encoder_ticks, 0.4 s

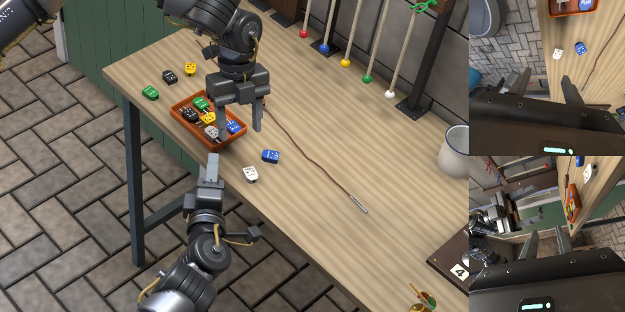R joints 70 -11 -78 56 -13 22 -27, 570 317 119, 1 100 0, 0 0 -100, 34. L joints -50 142 36 77 -54 43 67, 615 401 139, 12 -25 -96, 90 44 0, 60. Torso joints 574. Camera 580 -579 1163, 2 66 -75, 100 5 7
2843,1927,1164,2689,1900,2297,1738,34,1480,3663,2462,2921,1438,2542,2813,60,574

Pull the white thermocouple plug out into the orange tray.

done
